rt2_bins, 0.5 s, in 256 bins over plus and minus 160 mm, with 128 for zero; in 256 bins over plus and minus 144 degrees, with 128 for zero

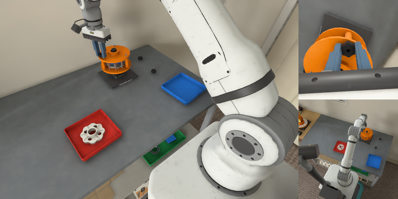R 704 51 152, -1 0 -100, 90 45 -1, 23. Base. Camera 44 282 541, 55 -43 -72, -61 -80 0

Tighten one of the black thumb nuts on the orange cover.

0 129 128 128 128 128 73 254 128 128 128
